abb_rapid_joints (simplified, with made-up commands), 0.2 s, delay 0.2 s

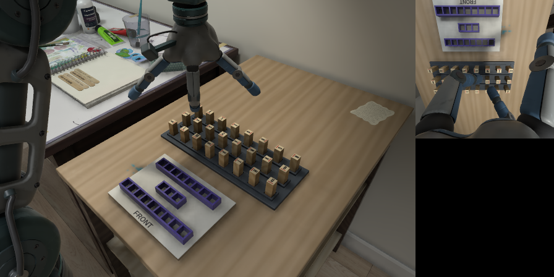R joints 39 -51 22 80 -1 80 -32, 594 -15 161, -1 0 -100, 71 71 -1, 21, tips 0 -20 157, 124 0 138, 0 20 157, -124 0 138. Torso joints 458. Base. Camera 236 -398 499, 54 53 -65, 68 -73 -3
MoveAbsJ [38.8,-50.9,21.6,79.6,-1.2,79.6,-31.8], v10, fine, tool0;
g_MoveTo 20.9;
Set_thumb [0.0,-19.7,157.2];
Set_index [124.2,0.0,137.8];
Set_middle [0.0,20.3,157.0];
Set_ring [-124.2,0.0,137.7];
Set_torso [458.5];
Set_base [0.0,0.0,0.0];

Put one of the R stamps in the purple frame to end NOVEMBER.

MoveAbsJ [30.7,-40.5,37.7,65.3,-0.1,77.0,-35.3], v400, fine, tool0;
Set_thumb [0.0,-19.8,157.3];
Set_index [124.3,0.0,137.7];
Set_middle [0.0,20.6,157.1];
Set_ring [-124.3,0.0,137.7];
Set_base [0.1,0.0,0.0];
